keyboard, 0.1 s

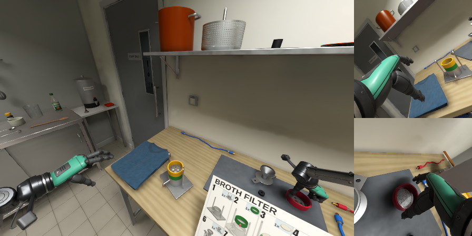R 621 613 344, -1 100 0, 100 1 0, 96, tips 15 -11 123, 24 105 124, 6 105 125, -10 40 66, -22 39 60. L -302 399 323, 41 74 53, -46 67 -58, 96, tips 15 12 123, 24 -105 124, 6 -106 125, -10 -40 66, -21 -39 60. Base. Camera 684, 0 46 89, 100 0 0

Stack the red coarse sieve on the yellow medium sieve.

R> a1 f7
